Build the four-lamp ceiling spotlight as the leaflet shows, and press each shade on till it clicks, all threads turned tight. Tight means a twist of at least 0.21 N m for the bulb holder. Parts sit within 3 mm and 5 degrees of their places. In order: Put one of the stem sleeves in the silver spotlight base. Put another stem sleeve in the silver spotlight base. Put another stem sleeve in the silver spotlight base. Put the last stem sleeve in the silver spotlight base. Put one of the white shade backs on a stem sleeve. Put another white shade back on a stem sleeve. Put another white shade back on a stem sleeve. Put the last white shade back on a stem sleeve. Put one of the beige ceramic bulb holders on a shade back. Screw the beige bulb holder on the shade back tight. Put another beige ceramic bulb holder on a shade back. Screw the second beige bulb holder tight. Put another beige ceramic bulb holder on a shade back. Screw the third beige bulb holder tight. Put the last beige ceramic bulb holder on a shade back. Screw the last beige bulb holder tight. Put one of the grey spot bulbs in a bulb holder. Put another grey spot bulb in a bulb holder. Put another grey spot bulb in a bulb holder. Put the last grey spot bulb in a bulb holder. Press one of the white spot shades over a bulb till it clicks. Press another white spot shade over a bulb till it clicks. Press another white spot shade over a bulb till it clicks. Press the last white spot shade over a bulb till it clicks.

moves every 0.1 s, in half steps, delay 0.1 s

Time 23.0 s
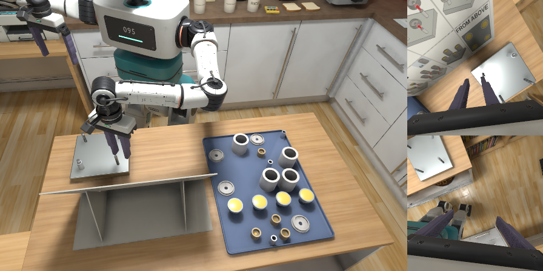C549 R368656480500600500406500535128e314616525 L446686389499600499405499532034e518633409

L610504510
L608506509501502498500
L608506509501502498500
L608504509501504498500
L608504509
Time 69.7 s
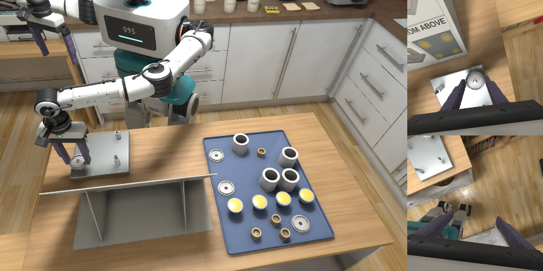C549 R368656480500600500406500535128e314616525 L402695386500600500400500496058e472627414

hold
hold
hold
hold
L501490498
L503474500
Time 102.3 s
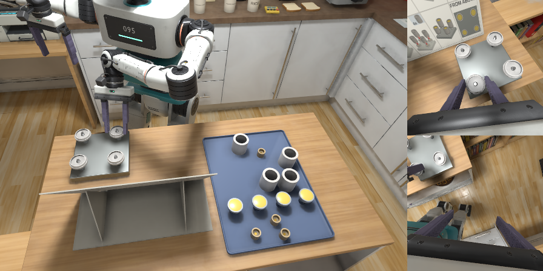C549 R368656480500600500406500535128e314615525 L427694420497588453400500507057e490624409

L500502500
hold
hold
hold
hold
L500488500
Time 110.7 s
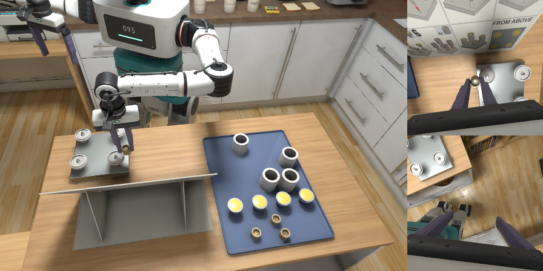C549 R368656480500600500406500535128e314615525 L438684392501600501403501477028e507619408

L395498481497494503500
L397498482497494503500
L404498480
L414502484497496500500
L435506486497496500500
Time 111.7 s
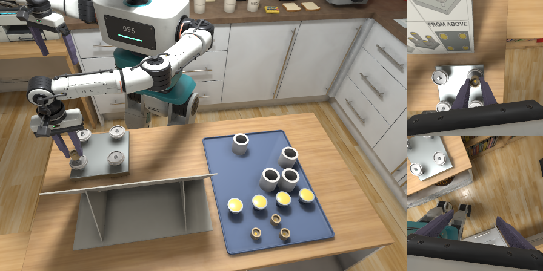C549 R368656480500600500406500535128e314615525 L402685387500600500404500471028e472621415

hold
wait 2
L501508498
L501514498
L501516498
L498514499
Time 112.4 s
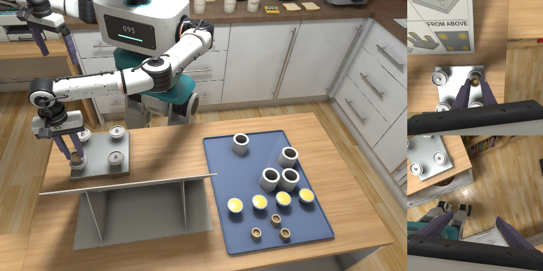C549 R368656480500600500406500535128e314615525 L403687386500600500404500471028e472622415

L500514500
L500512500
L500508500
L500506500
hold
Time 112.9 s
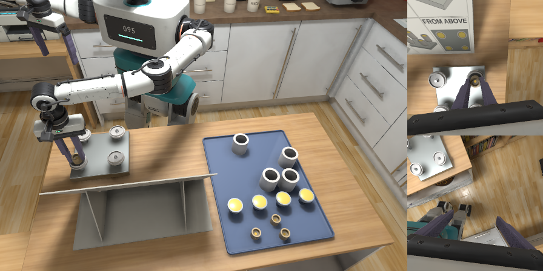C549 R368656480500600500406500535128e314615525 L403690386500600500404500471028e472624415

hold
L500504500502542501500e498496499
L500504500502586501500
L500504500500602500500
L500504500500604500500
L500504500500604500500e498502499
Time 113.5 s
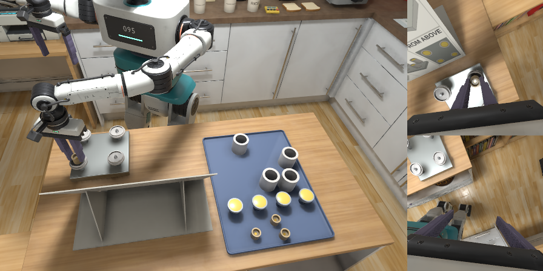C549 R368656480500600500406500535128e314615525 L403690386500600500404500530028e472624415

L500504500500604500500
L500504500500604500500
L500504500500604500500e503500500
L500504500500604500500
L500504500500604500500
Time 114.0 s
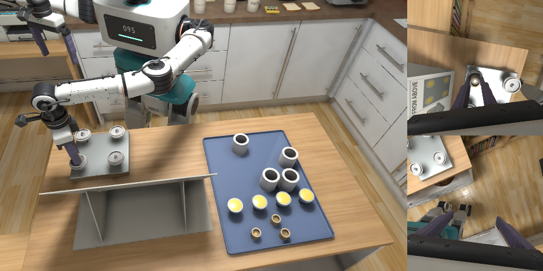C549 R368656480500600500406500535128e314615525 L403690386500600500470500595028e472624415

L500504500500604500500
L500504500500604500500e498502499
L500504500500604500500
L500504500500604500500
L500504500501602498500e493500502
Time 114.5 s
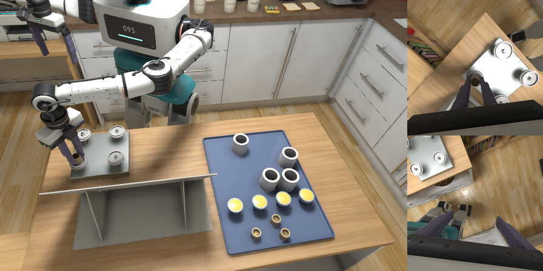C549 R368656480500600500406500535128e314615525 L403690386500600500562500578028e472625414

L499504502500602500500
L499504502500604500500
L500504500500604500500
L500504500500604500500e500496500
L500504500500604500500
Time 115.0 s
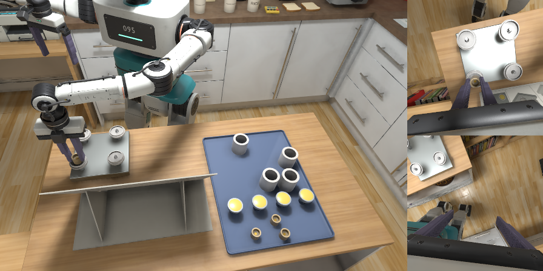C549 R368656480500600500406500535128e314615525 L403690386500600500600500493028e472625414

L500504500500602500500
L500504500500596500510
L500504500500560500507
L500504500500522500500
hold
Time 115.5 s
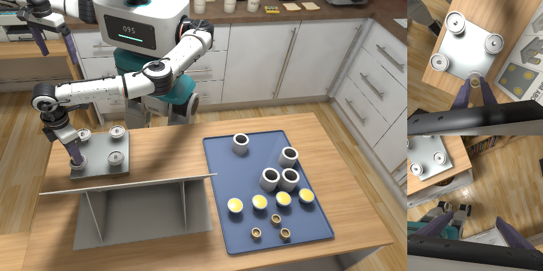C549 R368656480500600500406500535128e314615525 L403691386500600500569500427038e472625414

L500500500500492500500
L500500500500454500500
L499500502500412500500e497492500
L499500502500392500500
L500498500500390500500
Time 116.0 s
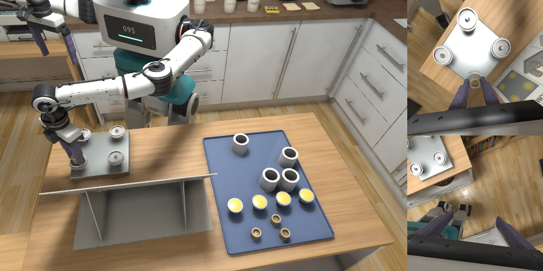C549 R368656480500600500406500535128e314615525 L402691386500600500593500463035e472625415

L501500498500390500500
L501500498500390500500e500494500
L500500500500388500500
L500498500500388500500
L500500500501390498500
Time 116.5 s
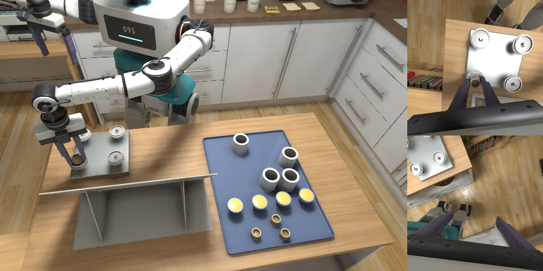C549 R368656480500600500406500535128e314615525 L402690386500600500578500562035e472625414

L500500500501390498500
L499500502500390500500e500498500
L502502501500390500500
L502500501500388500500e498494499
L500500500500388500500
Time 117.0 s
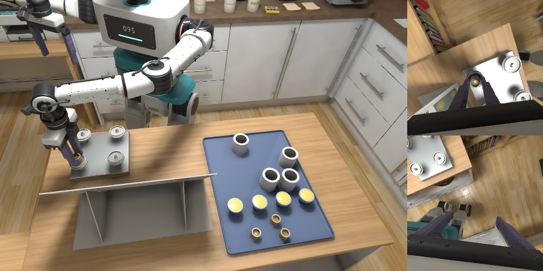C549 R368656480500600500406500535128e314615525 L403691386500600500486500599035e472624415

L500500500500390500500
L500500500500390500500e497498500
L500500500500390500500
L500500500500390500500
L500500500500388500500e497496500
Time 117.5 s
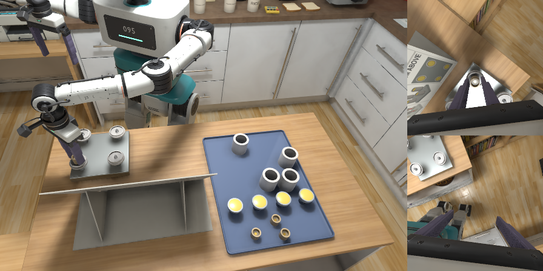C549 R368656480500600500406500535128e314615525 L402691386500600500408500538035e472624415

L500500500500388500500
L500500500500390500500
L500500500500390500500e502496501
L500500500500390500500
L500498500500388500500
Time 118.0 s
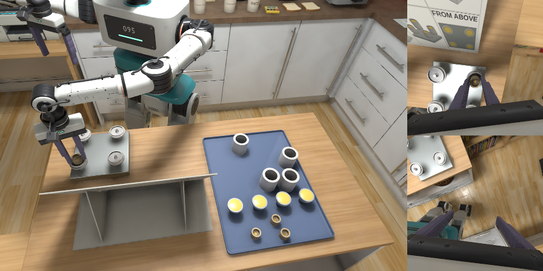C549 R368656480500600500406500535128e314615525 L403691386500600500421500439035e472623415

L500500500500388500500
L500502500499398502500e503494497
L500502500499436502500
L500500500500476500500
hold
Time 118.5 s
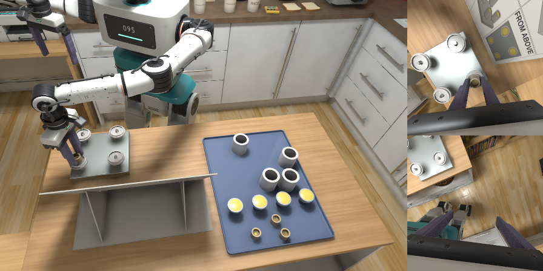C549 R368656480500600500406500535128e314615525 L403691386500600500490500401035e472623415

L500498500500502500485
L500498500
hold
hold
hold
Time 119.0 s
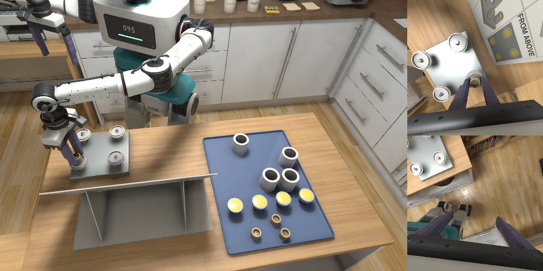C549 R368656480500600500406500535128e314615525 L402690386500600500490500401028e472623415

hold
L500502500500508500500
L500502500500546500500
L500502500500586500490
L500502500500606500500
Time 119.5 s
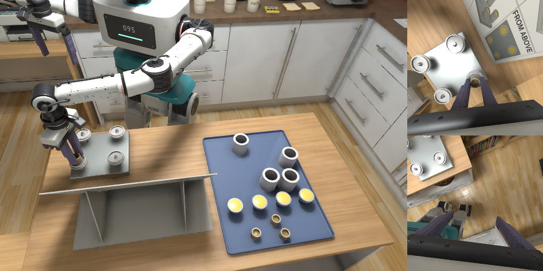C549 R368656480500600500406500535128e314615525 L402690386500600500466500406028e472623415

L500502500500612500500e500498500
L500502500500612500500
L500502500500610500500
L500502500500610500500
L500502500500610500500e500500500
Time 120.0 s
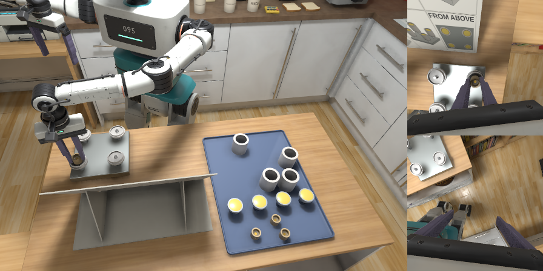C549 R368656480500600500406500535128e314615525 L403691386500600500402500481028e472624414

L500502500500612500500
L500502500500612500500
L500502500500610500500
L500502500500610500500e497496500
L500502500500612500500
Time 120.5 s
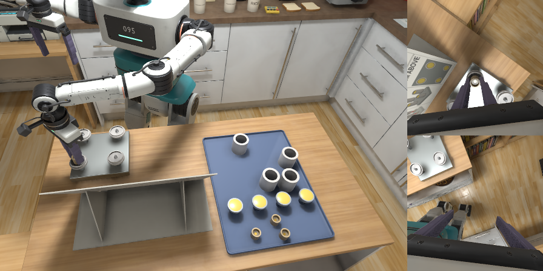C549 R368656480500600500406500535128e314615525 L403691386500600500434500575028e472624414

L500502500500612500500
L500502500500610500500
L500502500500610500500
L500502500500612500500e500498500
L500502500500612500500
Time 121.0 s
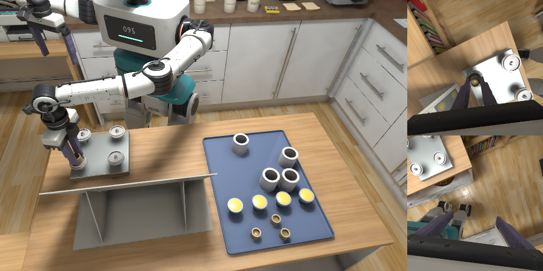C549 R368656480500600500406500535128e314615525 L403691386500600500532500595028e472625414

L499502502500610500500
L499502502500610500500
L499502502500612500500e497498500
L500502500500612500500
L500502500500610500500
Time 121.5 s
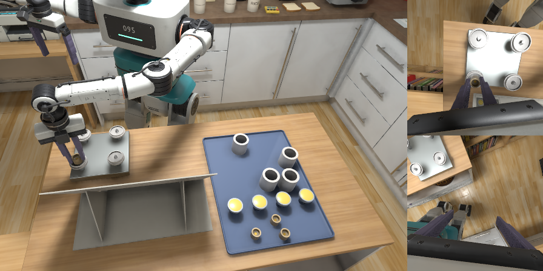C549 R368656480500600500406500535128e314615525 L403691386500600500598500520028e472625415

L500502500500610500500
L500502500500612500500e500498500
L500502500500604500510
L500502500500564500507
L500502500500524500500
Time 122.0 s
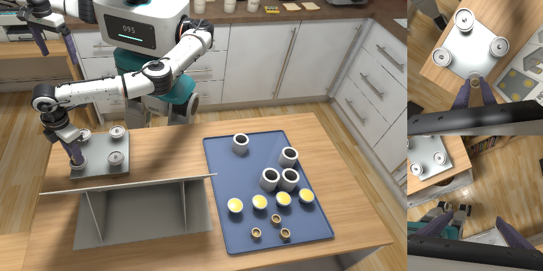C549 R368656480500600500406500535128e314615525 L402691386500600500571500430028e472625415

hold
hold
L500498500
hold
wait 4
L500500500500454500500
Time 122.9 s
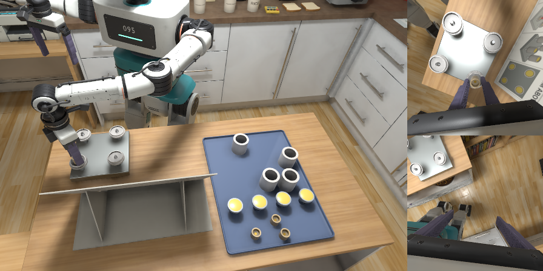C549 R368656480500600500406500535128e314615525 L403691386500600500568500427035e472625415

L500500500500406500500
L500500500500390500500e497496500
L500500500500390500500
L500500500500390500500
L500500500500388500500e500498500
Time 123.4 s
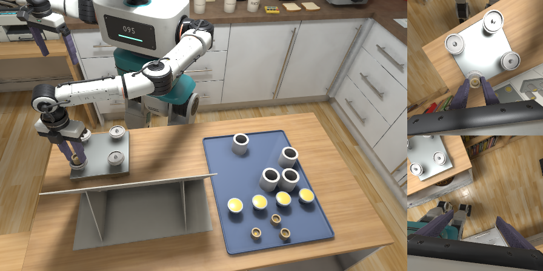C549 R368656480500600500406500535128e314615525 L402691386500600500600500504035e472625415

L500500500500388500500
L499500502500390500500
L500502500500390500500e497494500
L500500500500390500500
L500498500500388500500
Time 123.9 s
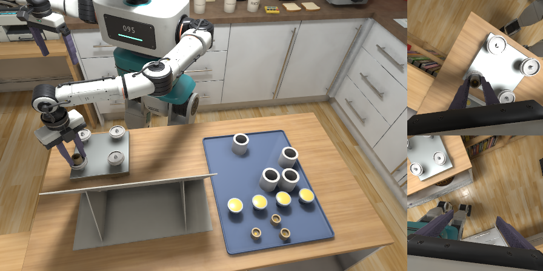C549 R368656480500600500406500535128e314615525 L402691386500600500547500588035e472624414

L500500500500388500500
L500500500500390500500
L500500500500390500500e497496500
L502500501501390498500
L500500500500390500500
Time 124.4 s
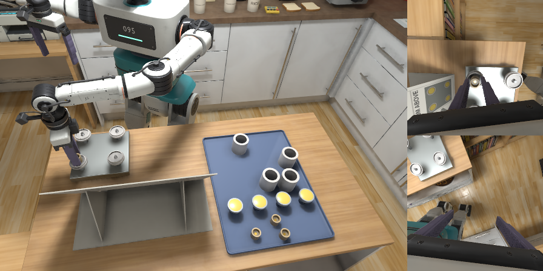C549 R368656480500600500406500535128e314615525 L402691386500600500447500585035e472624415

L500502500500388500500e500498500
L500500500502388501500
L500500500500390500500
L500502500500390500500e497496500
L499500502500390500500
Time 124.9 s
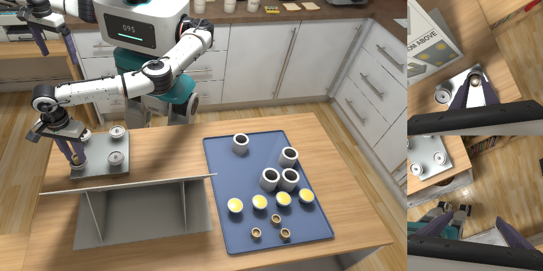C549 R368656480500600500406500535128e314615525 L402691386500600500400500497035e472624415

L500498500500388500500
L500498500500388500500
L500500500500390500500e500494500
L500500500500390500500
L500500500499396502500
